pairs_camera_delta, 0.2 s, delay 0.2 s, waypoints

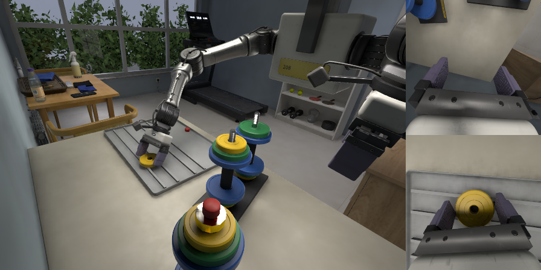R -198 83 756, -39 92 -3, -81 -32 49, 82. L 241 29 332, -18 80 57, 66 -33 67, 94. Base. Camera 479, 6 -88 -48

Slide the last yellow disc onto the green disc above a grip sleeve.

R: position x=+0 y=-4 z=-2 rotation rx=+0.4 ry=-0.2 rz=-0.5 grip=-19 | L: position x=+0 y=+1 z=+1 | base forward=+0 left=+0 turn_left=+0.0
